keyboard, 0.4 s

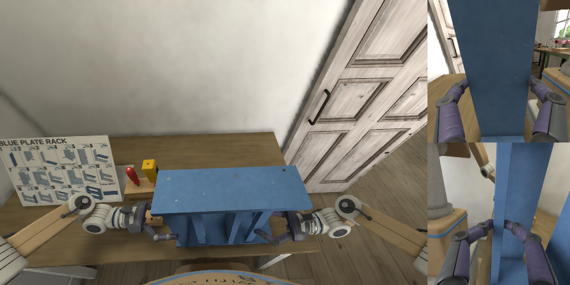R 134 563 160, -100 0 -4, -4 -3 100, 11, tips 0 -14 145, 0 13 146. L -120 561 190, 100 1 4, 4 2 -100, 103, tips 0 60 146, 0 -60 147. Base. Camera 743, 0 75 66, 100 0 0

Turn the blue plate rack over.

R> f1 z13 thumb 0 -37 17 index 0 45 25 L> f1 z13 thumb 0 44 2 index 0 -57 6
